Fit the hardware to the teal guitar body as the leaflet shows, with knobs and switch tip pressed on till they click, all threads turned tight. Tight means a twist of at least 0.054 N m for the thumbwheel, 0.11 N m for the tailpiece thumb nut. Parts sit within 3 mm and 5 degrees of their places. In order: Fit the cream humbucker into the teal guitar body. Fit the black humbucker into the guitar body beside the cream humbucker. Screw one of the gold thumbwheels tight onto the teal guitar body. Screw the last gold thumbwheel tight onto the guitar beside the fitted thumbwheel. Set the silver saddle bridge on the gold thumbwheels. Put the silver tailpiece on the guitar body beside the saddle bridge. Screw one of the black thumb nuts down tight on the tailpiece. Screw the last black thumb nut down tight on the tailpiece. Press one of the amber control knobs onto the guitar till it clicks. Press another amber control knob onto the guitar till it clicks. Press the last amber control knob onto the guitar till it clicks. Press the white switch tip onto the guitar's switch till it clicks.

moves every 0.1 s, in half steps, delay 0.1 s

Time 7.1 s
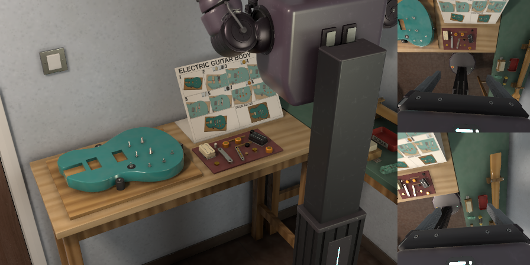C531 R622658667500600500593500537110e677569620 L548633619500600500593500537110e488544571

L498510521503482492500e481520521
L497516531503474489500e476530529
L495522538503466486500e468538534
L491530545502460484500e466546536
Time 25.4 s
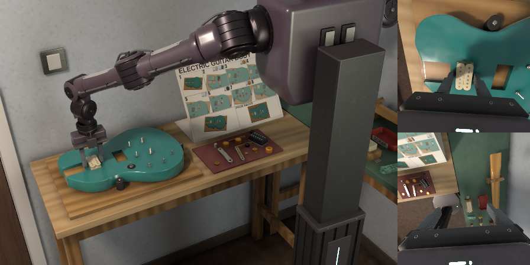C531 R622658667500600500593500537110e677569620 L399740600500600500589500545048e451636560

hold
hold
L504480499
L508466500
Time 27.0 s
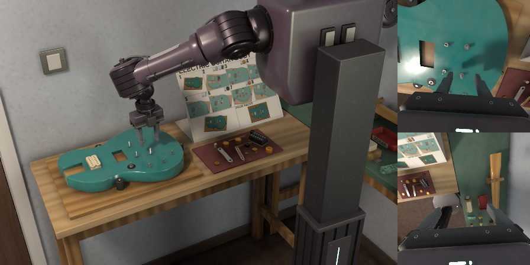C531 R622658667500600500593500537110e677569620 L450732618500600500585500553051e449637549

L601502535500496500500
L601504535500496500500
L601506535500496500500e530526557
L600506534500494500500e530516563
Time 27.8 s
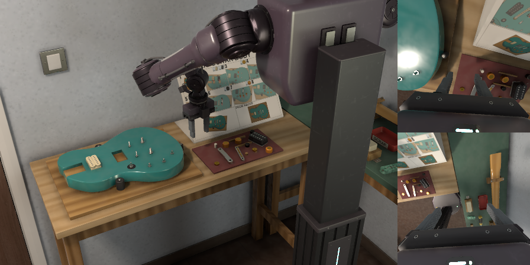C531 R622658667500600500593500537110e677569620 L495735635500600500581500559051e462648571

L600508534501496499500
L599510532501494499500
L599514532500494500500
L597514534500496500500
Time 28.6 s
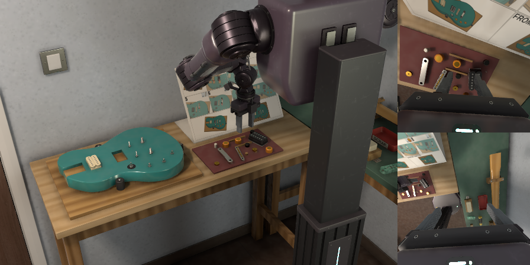C531 R622658667500600500593500537110e677569620 L540742651500600500576500565051e496655595

L528512509503496500500
L513510502
L503506497
hold
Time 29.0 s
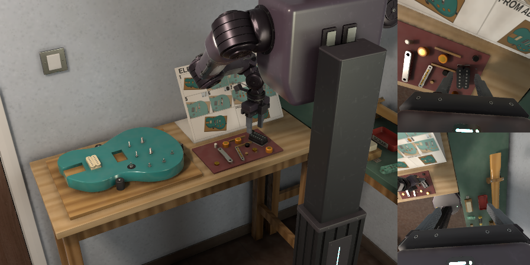C531 R622658667500600500593500537110e677569620 L546745653500600500575500567051e500656596

hold
hold
hold
hold
L497498497
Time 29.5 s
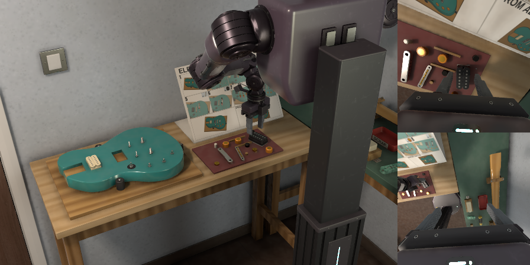C531 R622658667500600500593500537110e677569620 L546745653500600500575500567051e500656596

L494498497
hold
L497500497
hold
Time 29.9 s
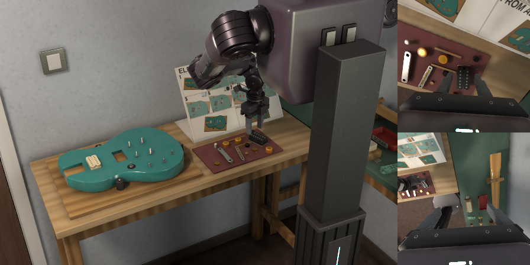C531 R622658667500600500593500537110e677569620 L545745653500600500575500567051e500656596

hold
L514502483500496500500
L526508472500492500500
L519520479
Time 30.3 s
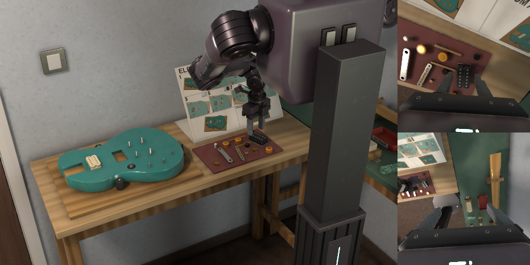C531 R622658667500600500593500537110e677569620 L548746650500600500573500569051e500657595

L506530492
L500524497
L499512499
hold
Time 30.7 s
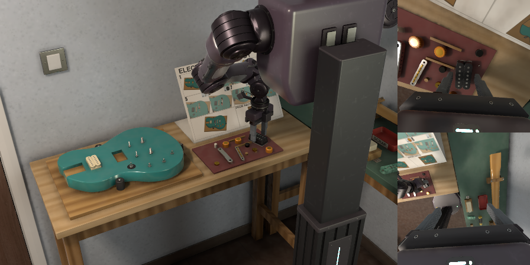C531 R622658667500600500593500537110e677569620 L549751650500600500572500569051e502658594

hold
L499498496500500500460
L499498496500500500460
L500498497500500500460
hold
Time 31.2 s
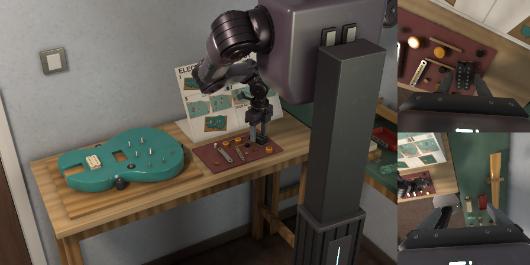C531 R622658667500600500593500537110e677569620 L549751649500600500572500569051e502658594

L499498499500500500460
L497498497500500500462
hold
hold
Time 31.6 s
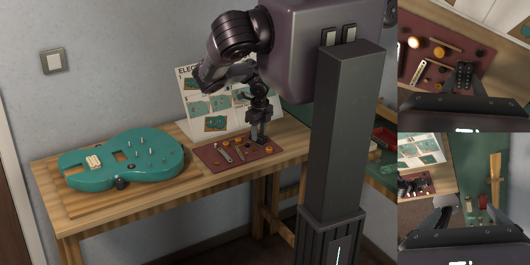C531 R622658667500600500593500537110e677569620 L549751649499600500572501569037e502658594

L500498497
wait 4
L499484496
L493468496
L472458491501502499500
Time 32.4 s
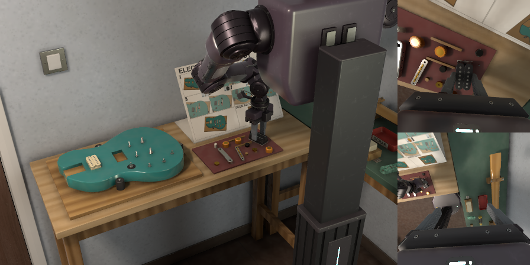C531 R622658667500600500593500537110e677569620 L548748649499600500572500569037e501658594

L449456482
L425460475500504500500
L410464471500506500500
L404468468499506499500e427482468
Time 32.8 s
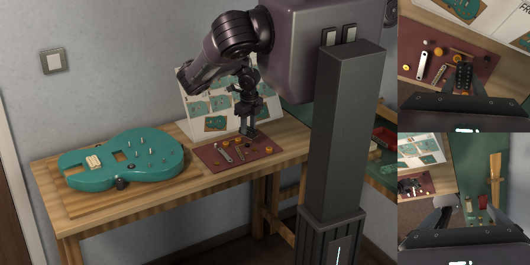C531 R622658667500600500593500537110e677569620 L533739645500600501574499567037e486657588

L404472468499506501500e430476468
L404474471500506500500e427462471
L404476471500506500500e423448472
L403478469500506500500e433454465
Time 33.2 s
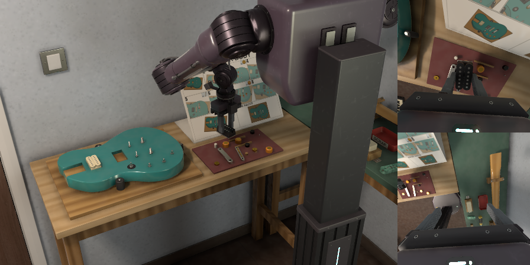C531 R622658667500600500593500537110e677569620 L512734638500600500577500563037e469649580

L401480468500506500500e443466455
L401482468500506500500e448462456
L401482468500506500500e451454458
L403482469500506500500e458458457
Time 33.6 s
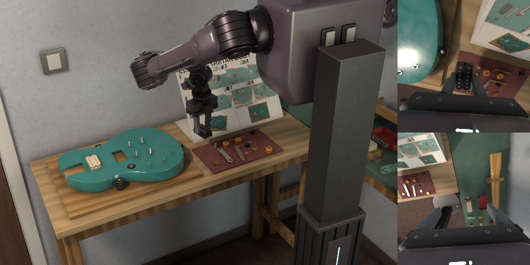C531 R622658667500600500593500537110e677569620 L490730632500600500580500560037e456640569

L403484469500506500500
L403484469500504500500
L401486468499504501500
L401490468499506501500
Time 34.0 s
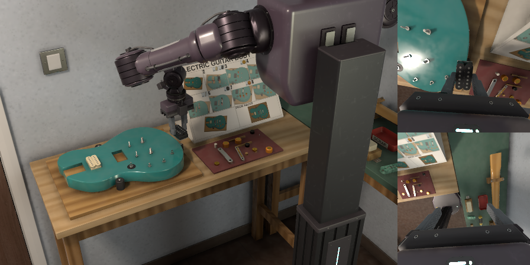C531 R622658667500600500593500537110e677569620 L468727625500600500583500556037e449633558

L401490471500506500500
L401492471501506501500
L401496468501506501500
L403500466500506500500
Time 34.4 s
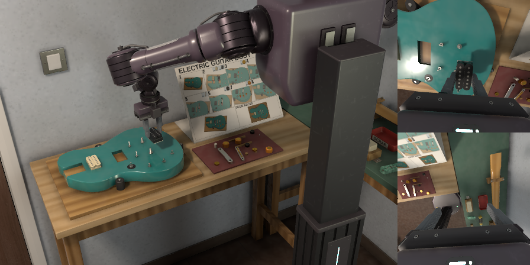C531 R622658667500600500593500537110e677569620 L449726620500600500585500553037e447630552

L404502468500506500500e494484494
L411510472e499494501
L421516476501504501500e503508509
L442524481499506501500
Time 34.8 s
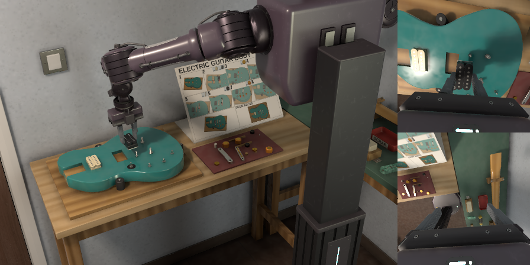C531 R622658667500600500593500537110e677569620 L426729613500600500587499549037e446627549

L462526487500506503500
L482522493501504501500
L496514496500504500500
L501506496
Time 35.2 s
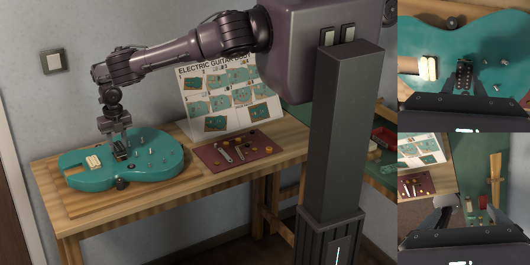C531 R622658667500600500593500537110e677569620 L420733611500600500589500546037e447629551

hold
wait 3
L504498499
L506498500
hold
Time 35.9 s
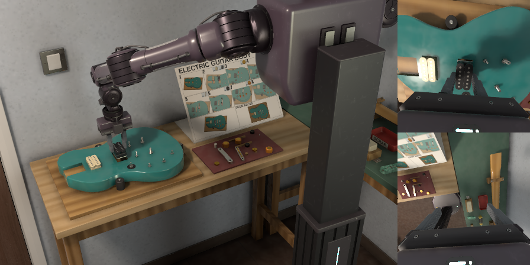C531 R622658667500600500593500537110e677569620 L420734611500600500589500545037e447630551

hold
hold
L503498497
L503502497
L503506497
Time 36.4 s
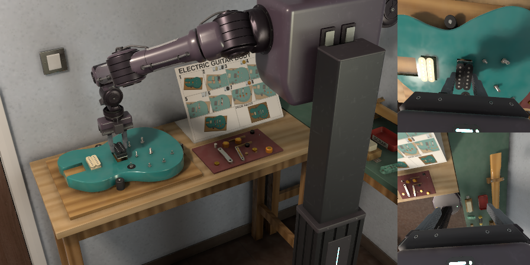C531 R622658667500600500593500537110e677569620 L421734611500600500589500545037e447630551

L503506497
L501506499
L501508499
L501508499
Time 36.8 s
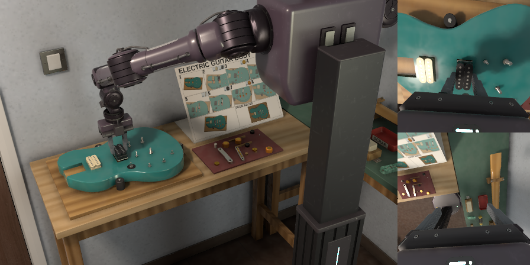C531 R622658667500600500593500537110e677569620 L421737611500600500589500545037e447631552

L501506499
L503506497
L503506497
L501506499
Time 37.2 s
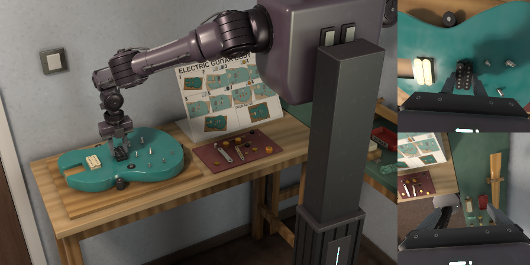C531 R622658667500600500593500537110e677569620 L421739611500600500589500545037e448632553

L501508499
L503506497
L503500497
hold
hold
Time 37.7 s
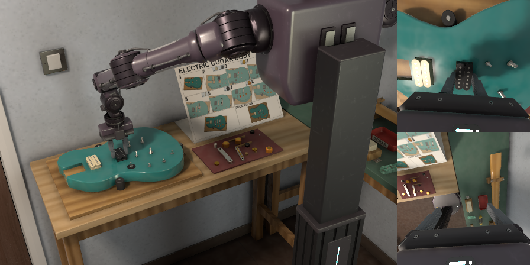C531 R622658667500600500593500537110e677569620 L421740611500600500589500545037e448633554

L501500499501500499511
hold
hold
hold
hold
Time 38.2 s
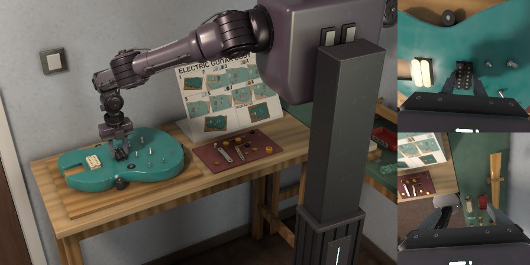C531 R622658667500600500593500537110e677569620 L421740611500600500589500545040e448633554

hold
hold
hold
L503482497
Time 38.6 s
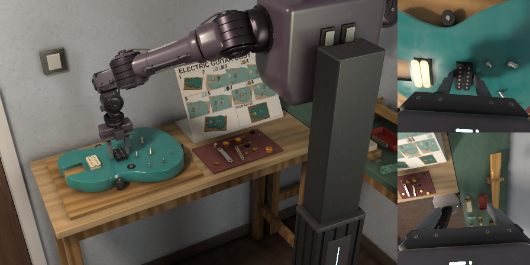C531 R622658667500600500593500537110e677569620 L421741611500600500589500545048e448633553

L507468499
L527462499
L555464499500500500483
L579474501
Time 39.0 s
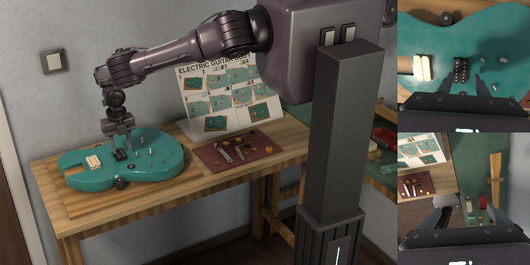C531 R622658667500600500593500537110e677569620 L427733611500600500589500545048e447629548

L596486501
L605494501
L606500503e501506504
L603504503
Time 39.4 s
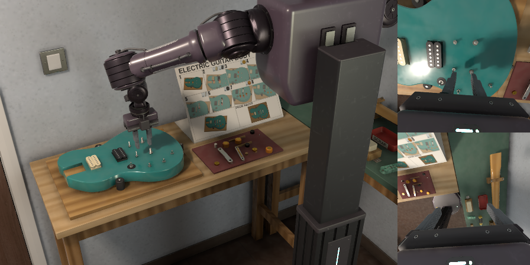C531 R622658667500600500593500537110e677569620 L449732612500600500589500545031e446629545

L603508503500500500500
L605510501
L603512500
L602516501
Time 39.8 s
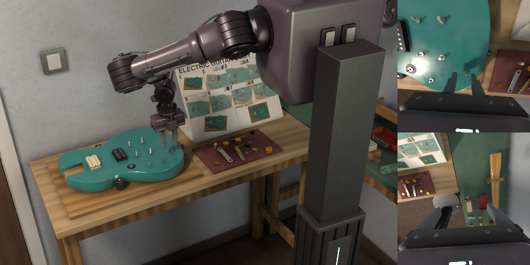C531 R622658667500600500593500537110e677569620 L468734613500600500589500545031e448633547

L602520501
L602522501e524534541
L598526500e526534544
L588532501
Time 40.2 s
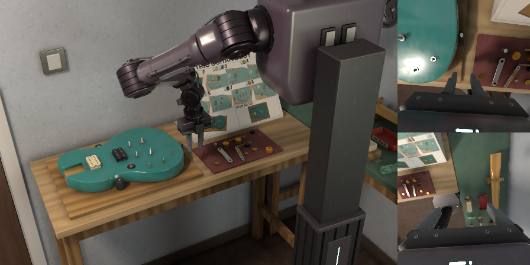C531 R622658667500600500593500537110e677569620 L491739613500600500589500545031e452640555

L578536500
L558536499
L538534499
L520526497
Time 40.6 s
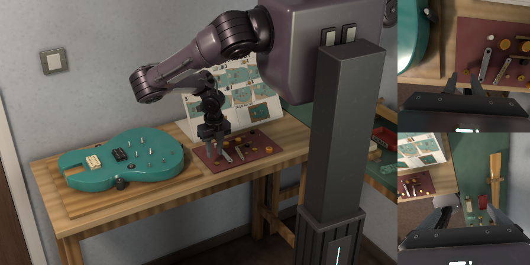C531 R622658667500600500593500537110e677569620 L506747614500600500589500545031e459648562

L507516499
L499508499
L497502497
hold
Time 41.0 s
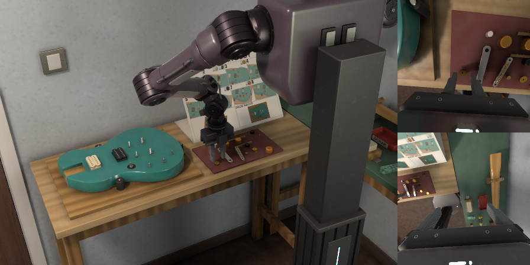C531 R622658667500600500593500537110e677569620 L508750614500600500589500545031e461651563

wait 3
L499500499
L496500499
hold
hold
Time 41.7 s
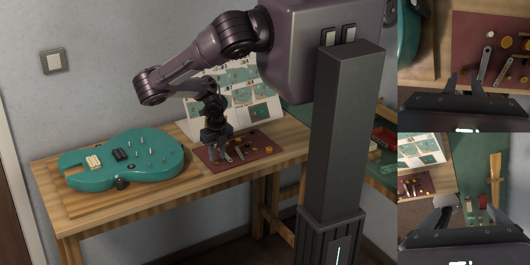C531 R622658667500600500593500537110e677569620 L507750614500600500589500545031e461651563

hold
L500514497
L500528497
L500524497
L499512499
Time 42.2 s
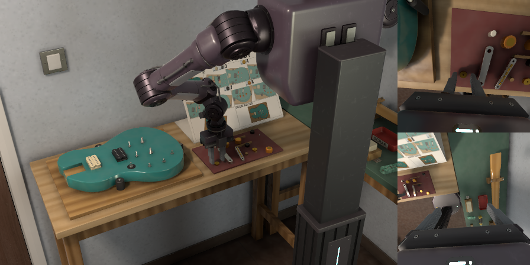C531 R622658667500600500593500537110e677569620 L507754614500600500589500545031e462652563

hold
hold
L500498497500500500469
hold
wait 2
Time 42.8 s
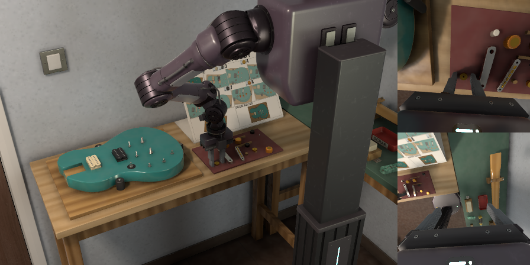C531 R622658667500600500593500537110e677569620 L507755614500600500589500545031e462652563

hold
hold
hold
hold
L499484499
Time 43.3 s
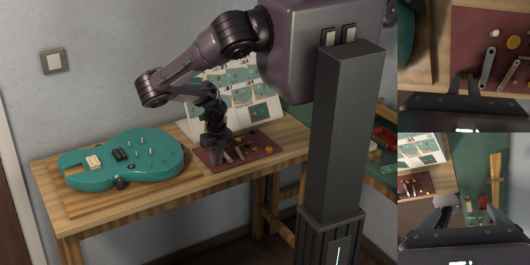C531 R622658667500600500593500537110e677569620 L507755614500600500589500545018e462652563

L496466499
L479452501
L455446505
L429448508e468458487
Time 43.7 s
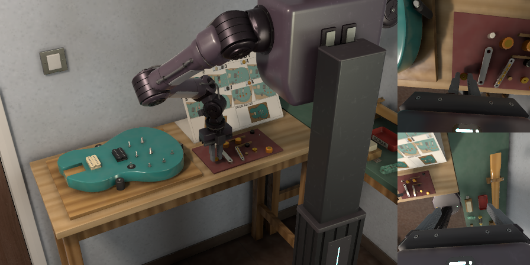C531 R622658667500600500593500537110e677569620 L504747614500600500589500545018e458648561

L409454510e466454483
L402462512
L399468512
L395472513
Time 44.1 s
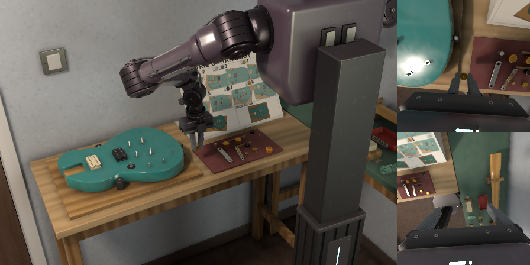C531 R622658667500600500593500537110e677569620 L484737617500600500589500545018e451639556

L395476513
L395478513
L397482514
L397484514
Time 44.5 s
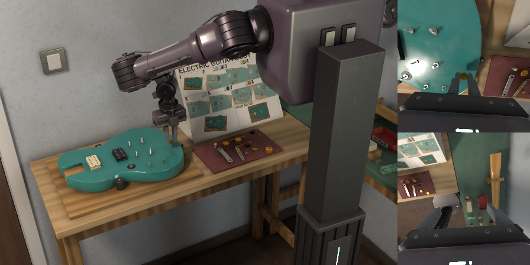C531 R622658667500600500593500537110e677569620 L461732620500600500589500545018e449634554

L397486511
L402490512e500486523
L412494510
L429498510
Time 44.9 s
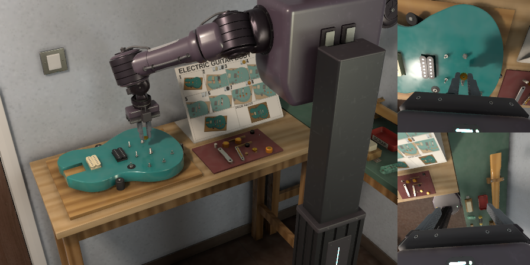C531 R622658667500600500593500537110e677569620 L438730623500600500589500545018e448631557

L448504506
L467506504
L484506498
L496504499
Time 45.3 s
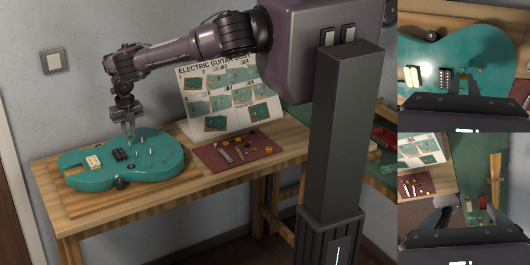C531 R622658667500600500593500537110e677569620 L428731625500600500589500545018e449631561

hold
hold
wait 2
L503498497
hold
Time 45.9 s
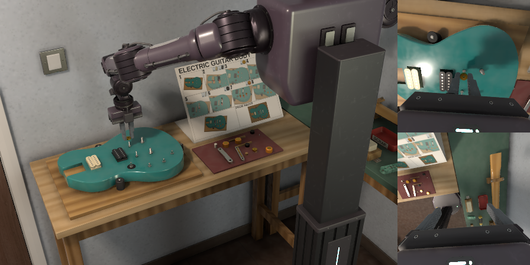C531 R622658667500600500593500537110e677569620 L428732625500600500589500545018e450632562

L503498497
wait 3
L503502497
L503506497
L501508499
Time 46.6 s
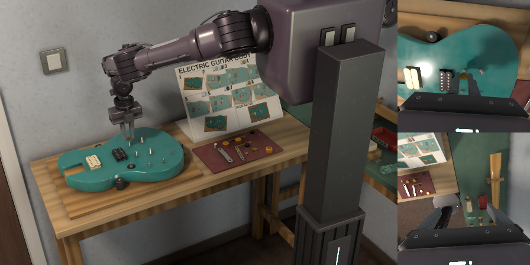C531 R622658667500600500593500537110e677569620 L428733625500600500589500545018e450632562

L501508499
L501508499
L501508499
L503506497
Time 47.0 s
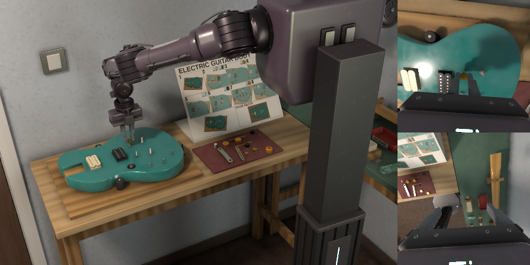C531 R622658667500600500593500537110e677569620 L428735625500600500589500545018e451633563

L503504497
L503504497
L501504499
L501504499
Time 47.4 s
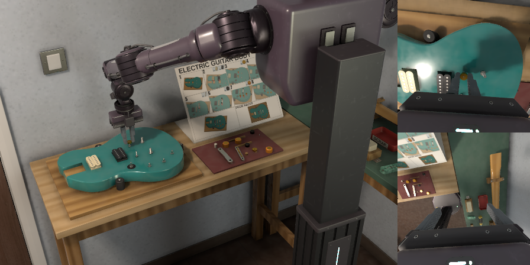C531 R622658667500600500593500537110e677569620 L428736625500600500589500545018e451634563

L501506499
L503506497
L503506497
L503506497
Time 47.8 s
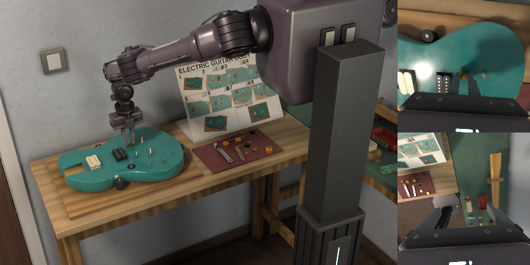C531 R622658667500600500593500537110e677569620 L428738625500600500589500545018e451634564

L503506497
hold
hold
hold
